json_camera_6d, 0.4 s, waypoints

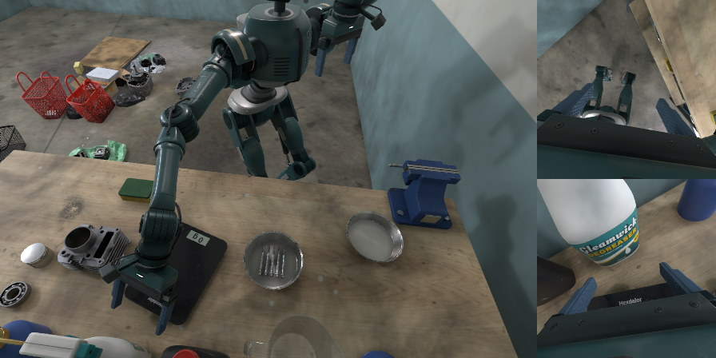R -278 289 546, -29 94 17, -91 -33 25, 110. L 186 -325 727, -4 62 78, -78 47 -41, 110. Camera 664, 4 -62 -78
{"right": {"position": [-0.278, 0.289, 0.546], "rotation": [-0.289, 0.088, -0.953, -0.912, -0.328, 0.246], "gripper": 0.110}, "left": {"position": [0.186, -0.325, 0.727], "rotation": [0.624, 0.624, -0.470, -0.781, 0.469, -0.413], "gripper": 0.110}}

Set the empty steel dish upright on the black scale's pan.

{"right": {"position": [-0.279, 0.304, 0.564], "rotation": [-0.281, 0.074, -0.957, -0.914, -0.326, 0.243], "gripper": 0.110}, "left": {"position": [0.186, -0.325, 0.727], "rotation": [0.624, 0.624, -0.470, -0.780, 0.470, -0.413], "gripper": 0.110}}
